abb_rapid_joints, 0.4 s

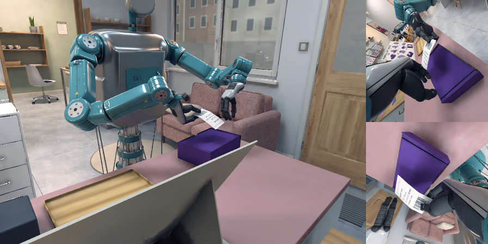R joints 42 27 -38 106 79 -75 156, 465 -2 972, 18 98 -4, -22 0 -98, 0, tips 16 42 123, 21 51 124, 4 51 125. L joints 63 26 -44 84 76 -80 -52, 553 106 953, 18 1 -98, -2 100 0, 31, tips 15 -23 124, 21 -70 125, 4 -70 125. Torso joints 306. Base. Camera 1009 -732 1223, -62 72 -31, 76 65 2
T_ROB_R: MoveAbsJ [41.8,27.4,-37.9,106.4,79.0,-74.7,155.7], vmax, fine, tool0;
T_ROB_R: g_MoveTo 0.0;
T_ROB_R: Set_thumb [15.7,42.2,123.4];
T_ROB_R: Set_index [21.3,50.6,124.4];
T_ROB_R: Set_middle [4.5,51.2,125.0];
T_ROB_L: MoveAbsJ [62.6,25.8,-43.7,83.6,75.9,-80.4,-52.1], vmax, fine, tool0;
T_ROB_L: g_MoveTo 31.4;
T_ROB_L: Set_thumb [15.4,-23.5,124.1];
T_ROB_L: Set_index [21.0,-70.1,125.2];
T_ROB_L: Set_middle [3.9,-69.6,125.2];
Set_torso [305.7];
Set_base [0.0,0.0,0.0];

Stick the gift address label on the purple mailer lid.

T_ROB_R: MoveAbsJ [39.8,25.1,-39.8,102.3,73.1,-70.2,155.4], vmax, fine, tool0;
T_ROB_R: Set_thumb [20.7,79.1,101.4];
T_ROB_R: Set_index [18.3,26.4,109.9];
T_ROB_R: Set_middle [5.2,36.9,116.7];
T_ROB_L: MoveAbsJ [63.0,23.8,-44.6,82.4,74.7,-79.7,-51.4], vmax, fine, tool0;
T_ROB_L: g_MoveTo 21.6;
T_ROB_L: Set_thumb [15.4,-28.5,124.1];
T_ROB_L: Set_index [21.0,-66.1,125.2];
T_ROB_L: Set_middle [3.9,-64.6,125.2];
Set_base [0.0,0.2,0.0];
